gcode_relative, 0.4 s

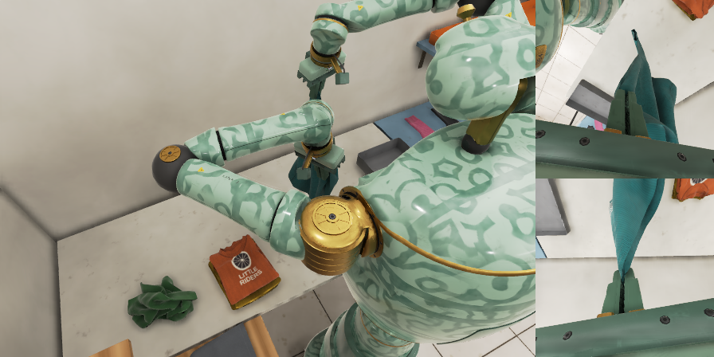R 449 29 1369, 24 1 -97, -22 97 -5, 3. L 282 95 1250, 9 -22 -97, 90 44 -2, 3. Base. Camera -216 424 1914, 62 -22 -75, -40 -91 -6

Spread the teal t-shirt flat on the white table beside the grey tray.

T1 G91 G1 X20.9 Y7.8 Z-7.2 A0.8 B-1.4 C-2.7 S0.0
T2 G91 G1 X-2.5 Y-0.8 Z15.7 A3.4 B1.0 C12.0 S0.0
